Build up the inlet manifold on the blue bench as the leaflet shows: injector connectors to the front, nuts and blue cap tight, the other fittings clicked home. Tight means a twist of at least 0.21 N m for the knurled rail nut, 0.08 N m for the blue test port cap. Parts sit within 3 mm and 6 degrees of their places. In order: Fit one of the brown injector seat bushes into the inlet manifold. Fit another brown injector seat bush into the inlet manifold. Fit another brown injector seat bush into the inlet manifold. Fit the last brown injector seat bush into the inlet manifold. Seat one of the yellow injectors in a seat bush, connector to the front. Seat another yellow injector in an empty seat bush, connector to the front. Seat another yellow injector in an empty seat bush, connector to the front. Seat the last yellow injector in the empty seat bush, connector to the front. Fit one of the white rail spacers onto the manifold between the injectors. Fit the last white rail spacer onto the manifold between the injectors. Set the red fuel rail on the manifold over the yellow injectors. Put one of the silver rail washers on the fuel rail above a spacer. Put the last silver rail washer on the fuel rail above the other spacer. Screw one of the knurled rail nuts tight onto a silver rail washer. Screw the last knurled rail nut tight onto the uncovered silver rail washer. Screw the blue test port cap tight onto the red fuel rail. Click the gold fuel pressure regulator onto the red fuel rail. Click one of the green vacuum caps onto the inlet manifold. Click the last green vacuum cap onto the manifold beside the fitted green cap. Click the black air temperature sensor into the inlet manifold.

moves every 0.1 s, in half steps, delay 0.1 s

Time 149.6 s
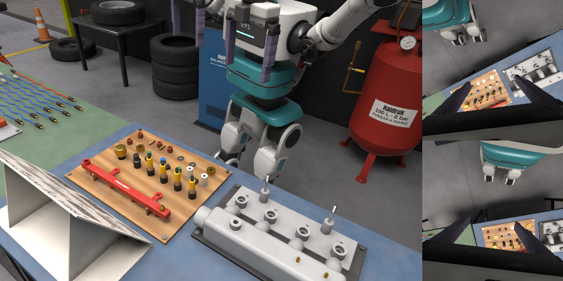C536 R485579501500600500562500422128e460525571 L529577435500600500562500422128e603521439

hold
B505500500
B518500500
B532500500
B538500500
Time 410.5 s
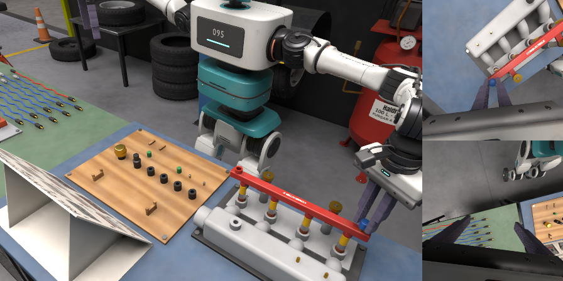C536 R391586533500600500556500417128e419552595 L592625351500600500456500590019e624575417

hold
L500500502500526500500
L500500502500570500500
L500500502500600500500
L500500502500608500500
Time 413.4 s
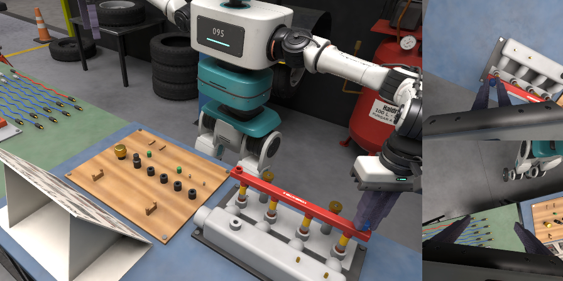C536 R391586533500600500556500417128e419551595 L592626351500600500401500516019e624574417

hold
L500498502500502500500
hold
hold
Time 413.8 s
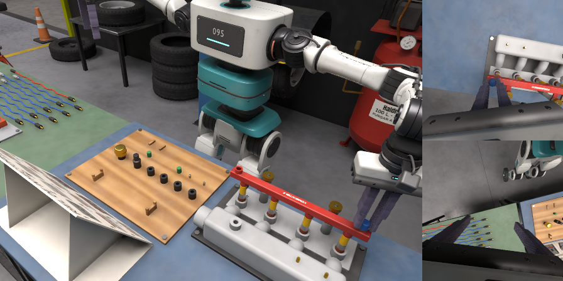C536 R391586533500600500556500417128e419551595 L592626351500600500403500526019e624574417

L500498502500500500510
hold
hold
hold
L500500498500474502500
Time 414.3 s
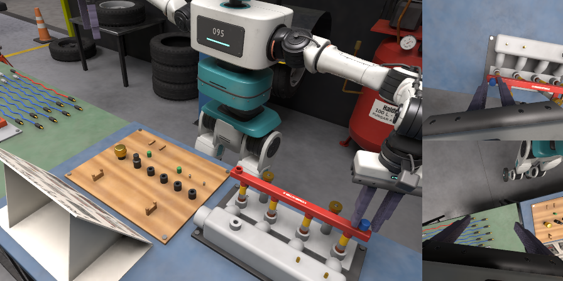C536 R391586533500600500556500417128e419551595 L592625352500600500404500526029e624574417

L500500498500430502500
L500500500500400500500
L500500500500392500500
L500500500500390500500
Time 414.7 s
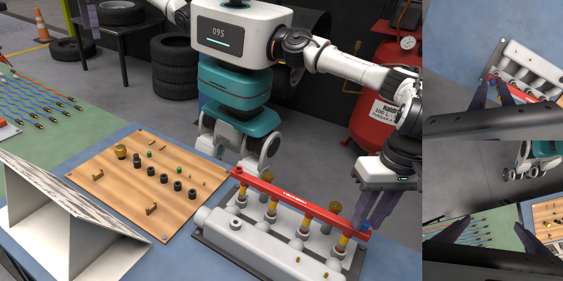C536 R391586533500600500556500417128e419551595 L592625351500600500404500472029e624574417

L500500500500390500500
L500500500500390500500
L500500500500390500500
L500500500500390500500
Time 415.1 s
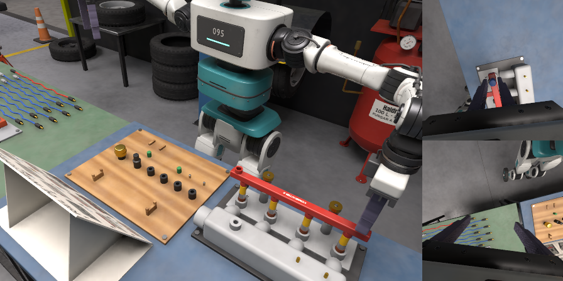C536 R391586533500600500556500417128e419551595 L592625351500600500457500410029e624574417

L500500500502390500500
L500500500502392500500
L500500500500392500500
L500500502500390500500
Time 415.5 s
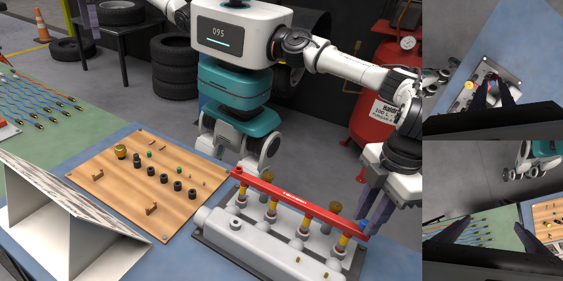C536 R391586533500600500556500417128e419551595 L592626351500600500547500412029e624575417

L500500502500390500500
L500500500500390500500
L500500498500390500500
L500500500500390500500
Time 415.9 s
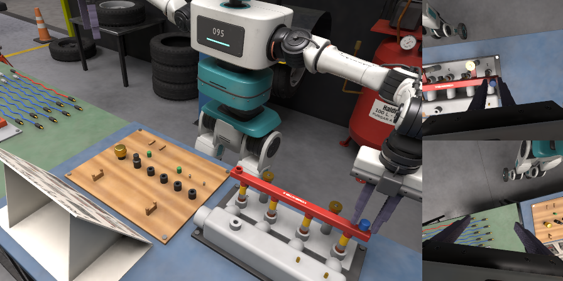C536 R391586533500600500556500417128e419551595 L592625351500600500597500476029e624575417

L500500500500390500500
L500500500500392500500
L500500500500392500500
L500500500500390500500
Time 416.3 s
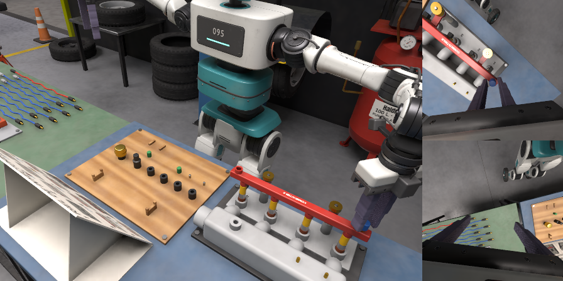C536 R391586533500600500556500417128e419551595 L592625351500600500589500547029e624575417

L500500500500390502500
L500500500500390502500
L502500500500390500500
L500500500500390500500
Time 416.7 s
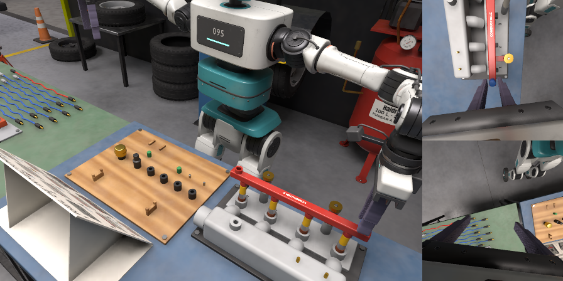C536 R391586533500600500556500417128e419551595 L592625351500600500524500597029e624575417

L500500500500390500500
L500500500500416500500
L500500500500460500500
hold
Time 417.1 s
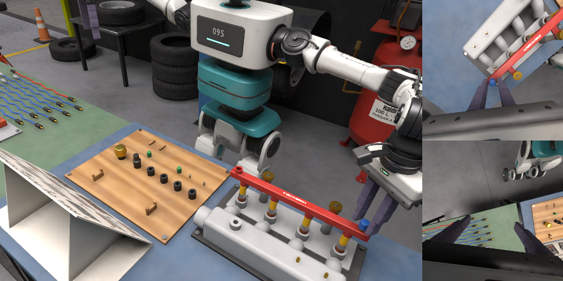C536 R391586533500600500556500417128e419551595 L592625351500600500457500590029e624575417

hold
L500500500500502500471
hold
hold
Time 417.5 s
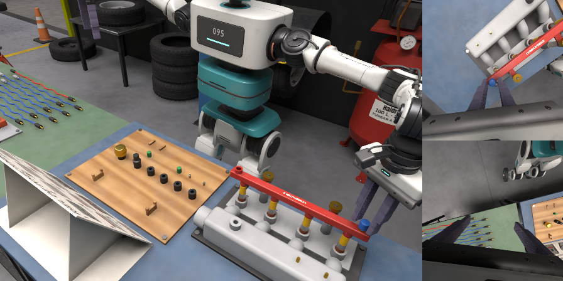C536 R391586533500600500556500417128e419551595 L592625351500600500456500590029e624575417

hold
hold
hold
L500500502500524500500
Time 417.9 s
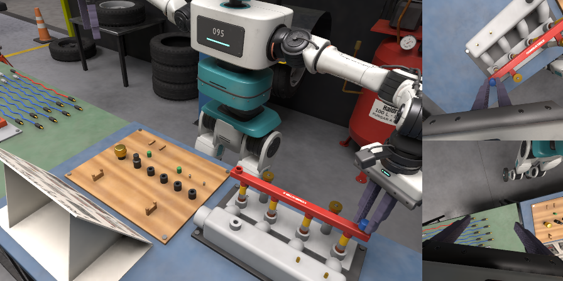C536 R391586533500600500556500417128e419551595 L592625351500600500457500590019e624575417

L500500502500568500500
L500500502500600500500
L500500502500610500500e502496500
L498500502500610500500
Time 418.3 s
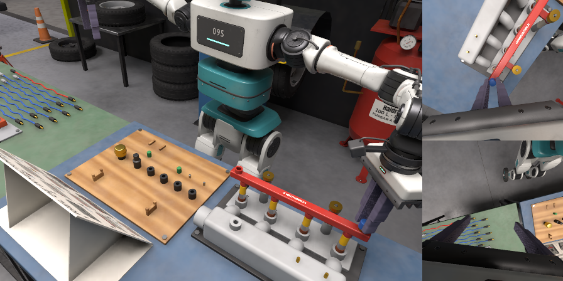C536 R391586533500600500556500417128e419551595 L592625351500600500510500600019e624575417

L498500502500610500500
L498500502500612500500
L500500502500612500500
L500500502500610500500
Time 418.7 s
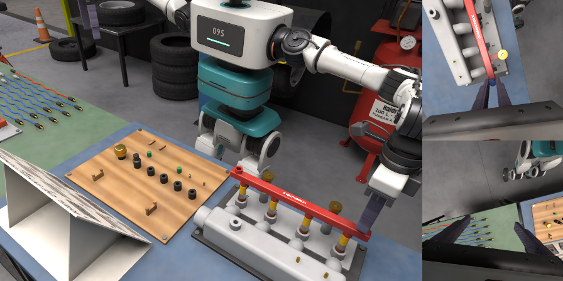C536 R391586533500600500556500417128e419551595 L592625351500600500586500551019e624575417

L500500502500610500500
L500500502500610500500
L500500502500610500500
L500500502500612500500
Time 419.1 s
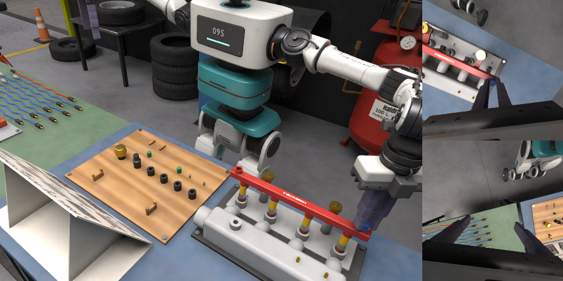C536 R391586533500600500556500417128e419551595 L592626351500600500596500471019e624575417

L500500502500612498500
L500500502500610498500
L500500502502610500500
L500500502502610500500
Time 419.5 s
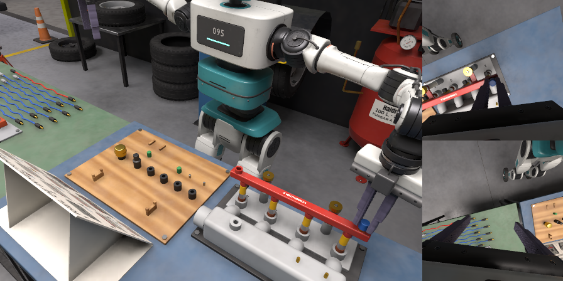C536 R391586533500600500556500417128e419551595 L592626351500600500542500409019e624575417

L500500502500610500500
L500498502500610500500
L500498502500610500500
L500498502500610500500
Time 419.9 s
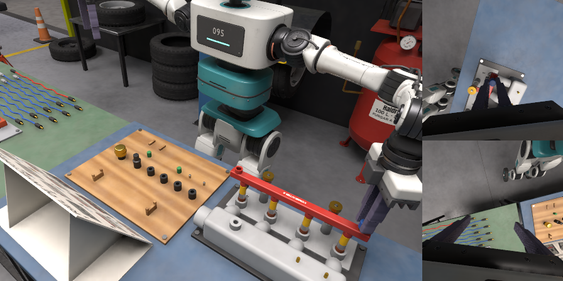C536 R391586533500600500556500417128e419551595 L592626351500600500471500404019e624575417

Re502500500 L500498502500610500500e502492502
L500498502500610500500
L500498502500610500500
L500498500500610500500
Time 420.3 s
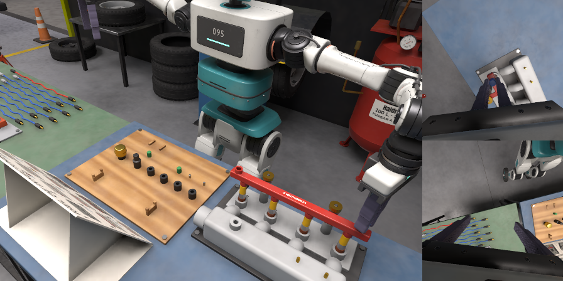C536 R391586533500600500556500417128e419551595 L592626351500600500405500467019e624575417

L500498500500610500500
L500498500500584500500
L500498500500540500500
hold
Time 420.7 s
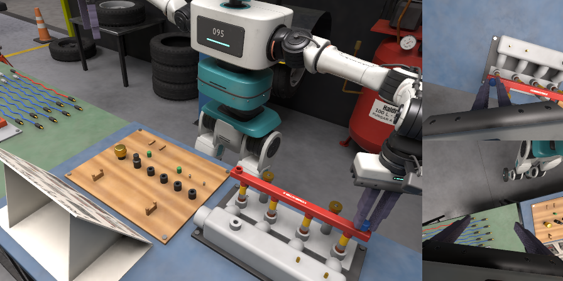C536 R391586533500600500556500417128e419551595 L592626351500600500403500525019e624575417

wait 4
L500496500
hold
hold
L500496500500500500510
hold
hold
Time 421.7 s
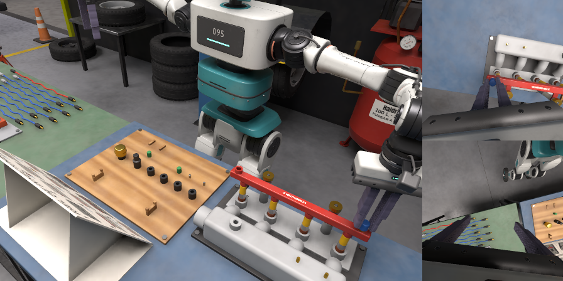C536 R391586533500600500556500417128e419551595 L592626351500600500403500526024e624575417

hold
L498500502500476500500
L500502500500430500500
L500502500500400500500
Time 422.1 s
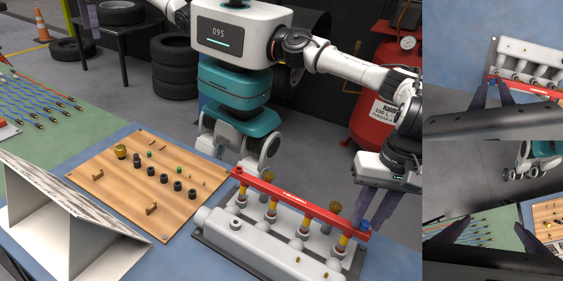C536 R391586533500600500556500417128e419551595 L592625351500600500400500492029e624575417

L500500500500392500500
L500500500500390500500
L500500502500390500500
L500500500500390500500
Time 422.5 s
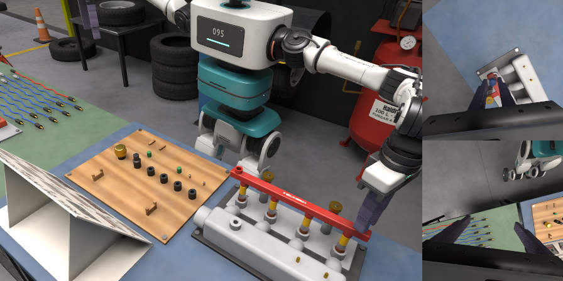C536 R391586533500600500556500417128e419551595 L592625351500600500439500421029e624575417

L500500500500390500500
L500502500500392500500
L500500500500392500500
L500500500500390500500
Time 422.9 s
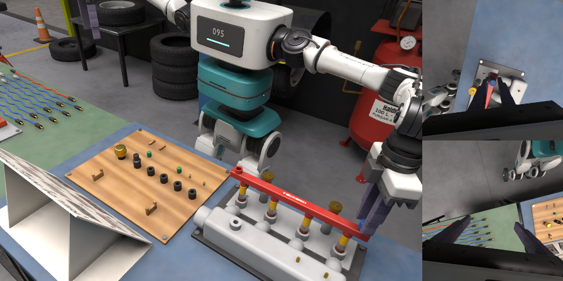C536 R391586533500600500556500417128e419551595 L592625351500600500507500400029e624575417

L500500500500390500500
L500500500500390500500
L500500500500390500500
L500500500500390500500
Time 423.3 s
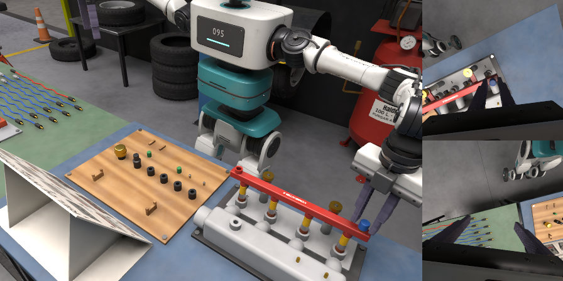C536 R391586533500600500556500417128e419551595 L591625351500600500579499439029e624575417

L500500500500390502500
L500500500500392502500
L502500500500392500500
L500500500500390500500
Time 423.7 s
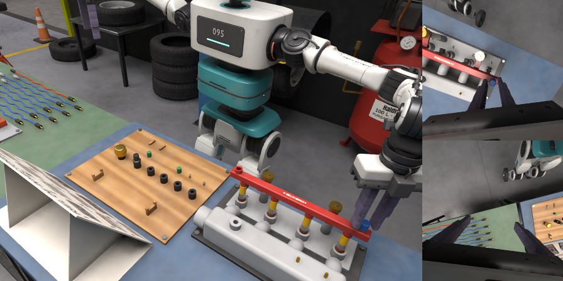C536 R391586533500600500556500417128e419551595 L592625351500600500596500527029e624575417

L500500500500390500500
L500500502500390500500
L500500500500390500500
L500500500500390502500
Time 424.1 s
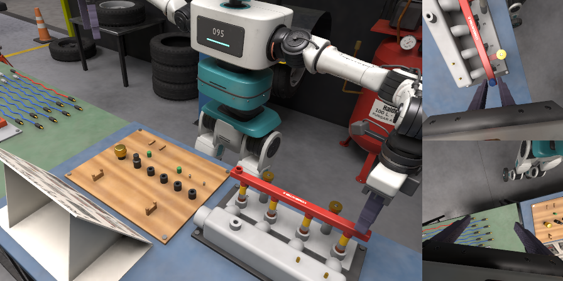C536 R391586533500600500556500417128e419551595 L592625351501600500553500585029e624576417

L500500500500390502500e504494501
L500498500500390500500
L500498500500392500500
L500502500500416500500
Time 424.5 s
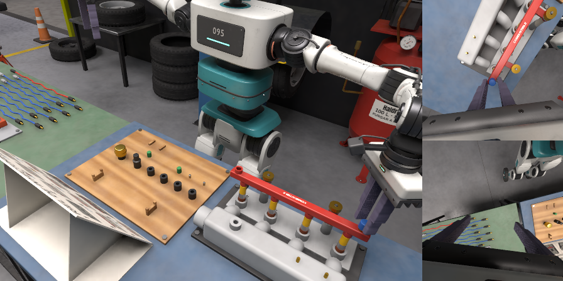C536 R391586533500600500556500417128e419551595 L592625351500600500473500596029e624575417

L500502500500460500500
L500500500500490500500
hold
L500500500500500500471
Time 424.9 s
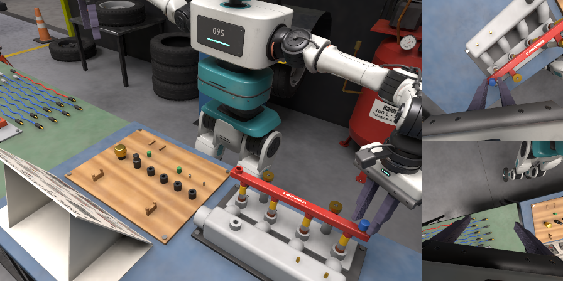C536 R391586533500600500556500417128e419551595 L592625351500600500456500590029e624575417

L500500500
hold
hold
hold
hold
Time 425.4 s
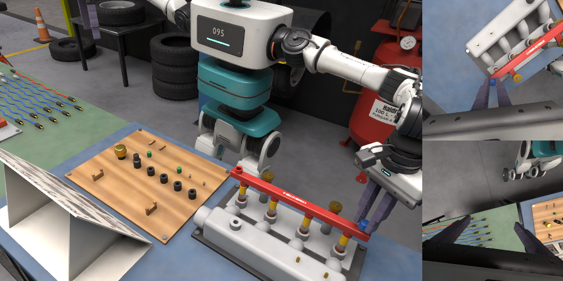C536 R391586533500600500556500417128e419551595 L592625351500600500456500590019e624575417

L498500500500526500500
L498500500500568500500
L498500500500596500500
L498500502500606500500
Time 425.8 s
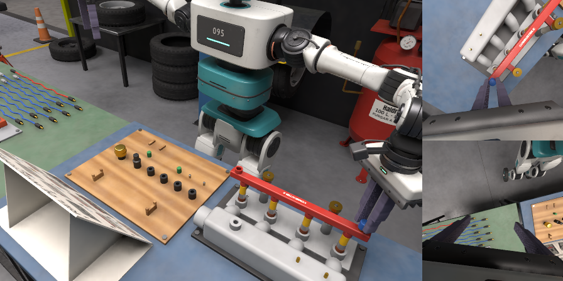C536 R391586533500600500556500417128e419551595 L592625351500600500498500600019e624575417

L498500502500606500500
L498500502500606500500
L498500502500608500500
L498500502502608500500
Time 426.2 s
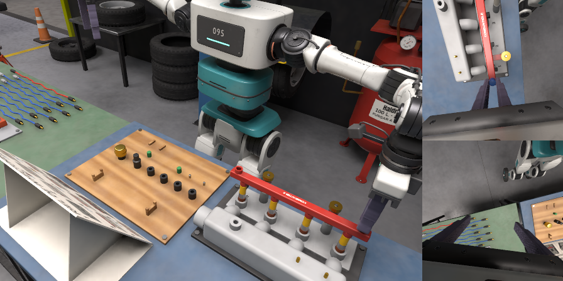C536 R391586533500600500556500417128e419551595 L592625351500600500578500562019e624575417

L498500502502606500500
L498500502500606500500
L500498502500606500500
L500498502502606500500
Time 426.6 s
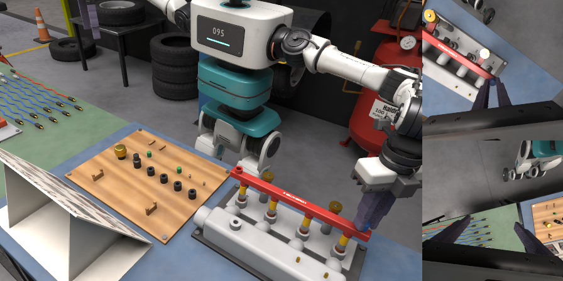C536 R391586533500600500556500417128e419551595 L592625351500600499600500497019e624575417

L500498502502606500500
L500498502500606500500
L500498502500606500500
L500498502500606500500
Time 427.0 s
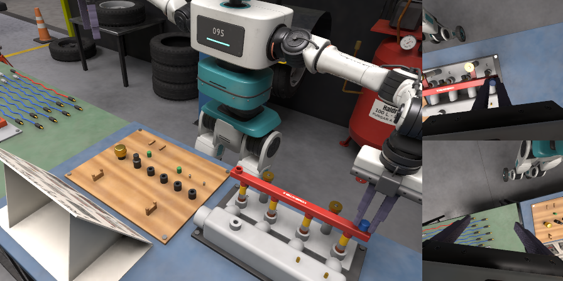C536 R391586533500600500556500417128e419551595 L592625351500600500567500426019e624575417

L500498502500606500500
L500498502500608500500
L500498502500608500500
L500498502500606500500
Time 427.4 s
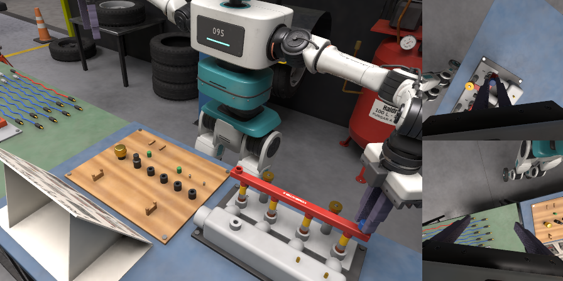C536 R391586533500600500556500417128e419551595 L591625351500600500492500400019e624575417

L500498502500606500500
L500498502500606500500
L500498500500606500500
Re502500500 L500498500500606500500e502492502
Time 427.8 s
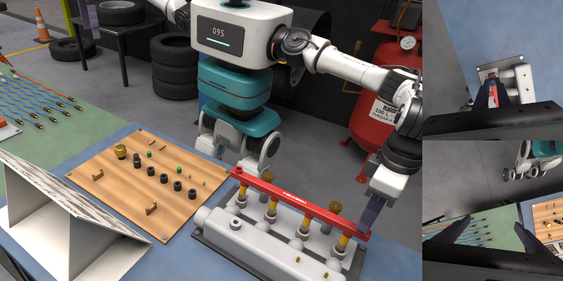C536 R391586533500600500556500417128e419551595 L592625351500600500417500445019e624576417

L500498500500582500500
L500498500500542500500
hold
hold
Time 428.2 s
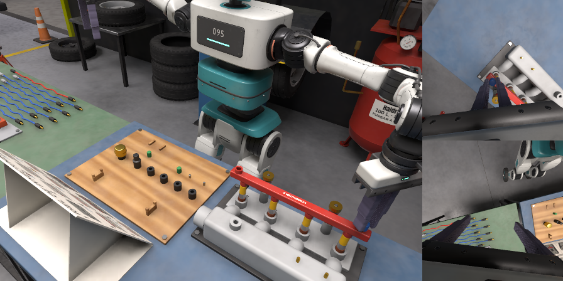C536 R391586533500600500556500417128e419551595 L592625351500600500405500469019e624575417

L500498500500502500510
hold
hold
hold
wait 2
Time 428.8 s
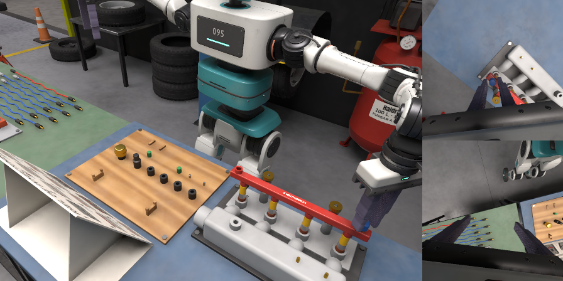C536 R391586533500600500556500417128e419551595 L592625351500600500405500470029e624575417

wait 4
L500502502
hold
L500502500
hold
hold
L500476500500498500500
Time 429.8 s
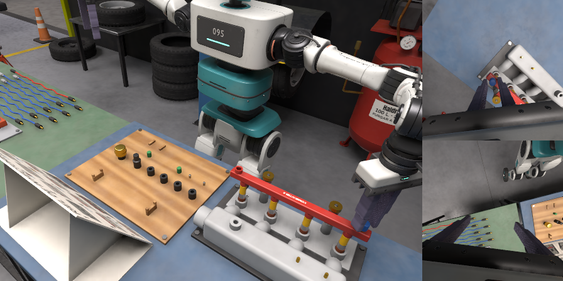C536 R391586533500600500556500417128e419551595 L592626351500600500405500470029e624574417

L494454503500494500500
L469454508498484500500
L440466516500472500523
L417486522500466500500
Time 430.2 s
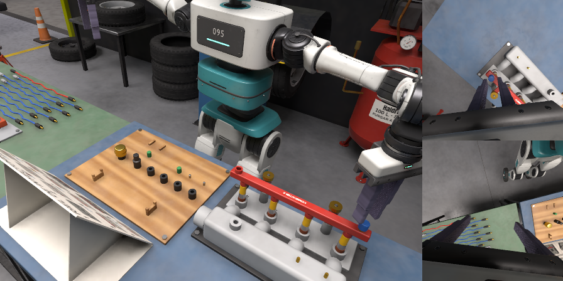C536 R391586533500600500556500417128e419551595 L585617353500600500409500459029e620576414

L403506527500464500500
L400514530502464500500
L398516530502464500500
L397516528500464500500e457512476
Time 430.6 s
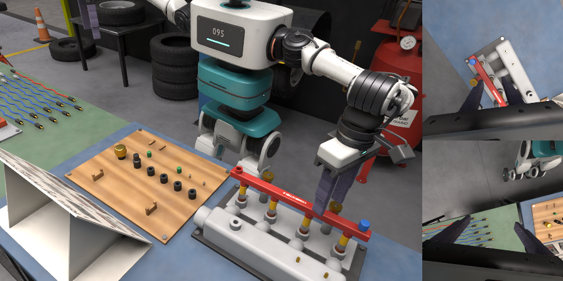C536 R391586533500600500556500417128e419551595 L563619359501600500423500436052e612580408

L397514528500464502500e457496476
L398514530500464502500e450496475
L400514530500462500500e446496476
L400514530500462502500e438496475
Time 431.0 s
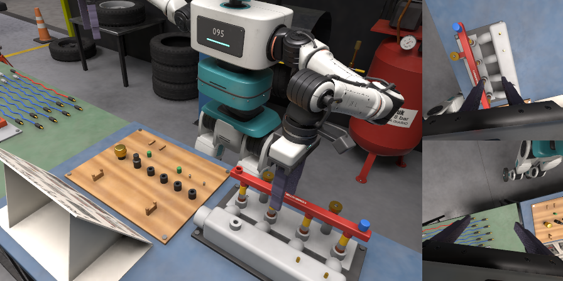C536 R391586533500600500556500417128e419551595 L543621365501600500441500419052e601580403

L400514530500464502500e439494479
L401516533500464502500e433494480
L401516537500464502500e432502485
L404516543500464502500e435498488
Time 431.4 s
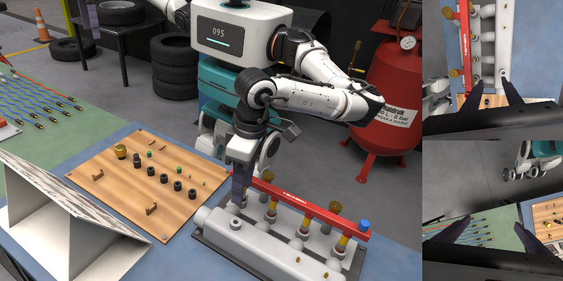C536 R391586533500600500556500417128e419551595 L521625372500600500466500406052e586579398

L408514548500462500500e431492491
L408514552500462500500
L411514556500464502500
L414516561500464502500
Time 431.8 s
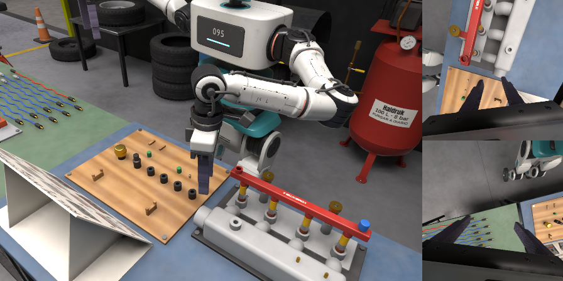C536 R390586533500600500556500417128e419551595 L498628384500600500497500400052e570579397

L417514565500464502500
L419514567500464500500
L422514568500464500500
L422516570500464502500
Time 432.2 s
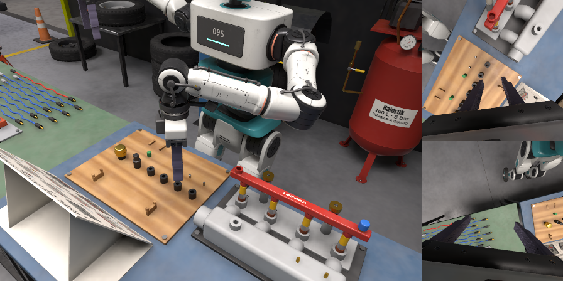C536 R391586533500600500556500417128e419551595 L480632399501600500524500403052e553582400

L422516570500464502500e425502525
L420514569500464500500
L420512569500464502500
L422516570500464502500
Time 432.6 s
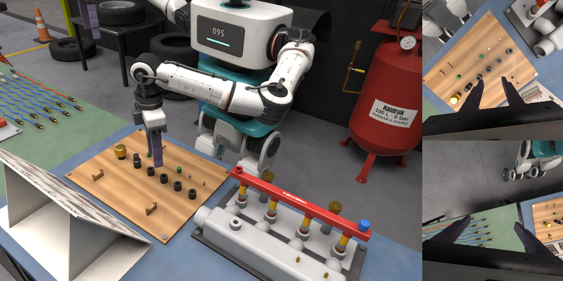C536 R391586533500600500556500417128e419551595 L465634412501600500547500412052e535583407

L422516570500464502500
L420514570500464502500
L422514568498464500500
L423514566498464500500
